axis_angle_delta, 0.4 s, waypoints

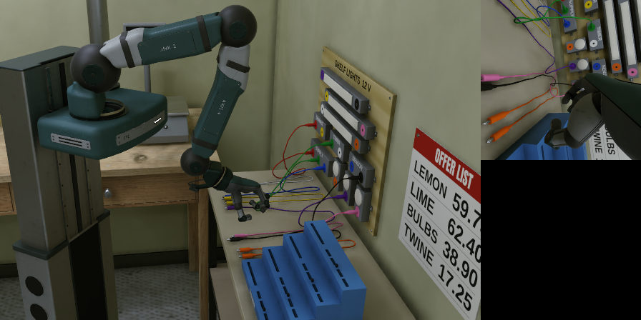R 404 196 111, 53 -15 -83, 44 89 12, 21, tips 17 22 106, 17 72 107, 6 44 74. Base. Camera 879 -1002 854, -37 83 -41, 91 41 2

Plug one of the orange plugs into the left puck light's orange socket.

position: -2.0 -1.4 -5.1; rotation: -0.57 -0.56 0.61 20.4; gripper: 2.1; thumb: 0.0 0.0 0.0; index: 0.0 0.0 0.0; middle: 0.0 0.0 0.0
base: 0.0 0.0 0.0
